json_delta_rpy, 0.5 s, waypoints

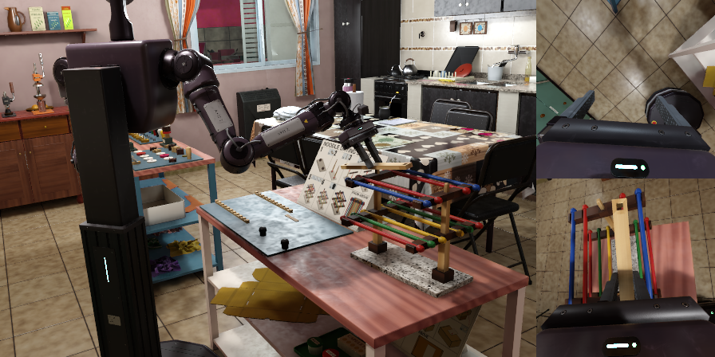R 179 -749 338, -19 -52 -83, -80 58 -18, 25. L 386 461 181, 13 9 -99, 0 -100 -9, 110. Base. Camera -1305 -993 725, 89 35 -27, 35 -93 -5

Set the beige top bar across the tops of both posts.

{"right": {"position": {"x": 4.2, "y": -74.2, "z": 3.3}, "rotation": {"roll": 8.6, "pitch": 1.4, "yaw": 0.5}, "grip": 0.00}, "left": {"position": {"x": -0.2, "y": 0.2, "z": -0.1}, "rotation": {"roll": -0.1, "pitch": 0.0, "yaw": 0.0}}}
